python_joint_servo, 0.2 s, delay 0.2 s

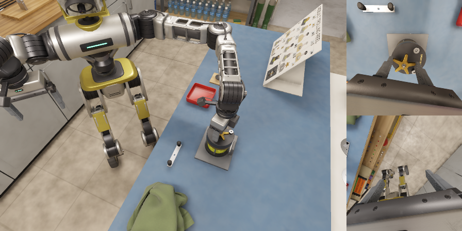R joints 138 53 -109 115 -56 97 -120, 344 -211 309, 0 0 -100, 0 -100 0, 110. L joints 94 49 -94 75 93 -90 -122, 527 326 137, 0 0 -100, -53 85 0, 58. Torso joints 378. Base. Camera 862 25 793, -57 21 -79, 36 93 -2
right.servo_j([2.404, 0.923, -1.897, 2.010, -0.983, 1.692, -2.101])
right.gripper.move(0.110)
left.servo_j([1.645, 0.860, -1.644, 1.316, 1.622, -1.567, -2.126])
left.gripper.move(0.058)
torso.move(0.378)
base.move(0.000, 0.000, 0.000)

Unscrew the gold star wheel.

left.servo_j([1.654, 0.849, -1.658, 1.304, 1.630, -1.560, -1.508])
left.gripper.move(0.054)
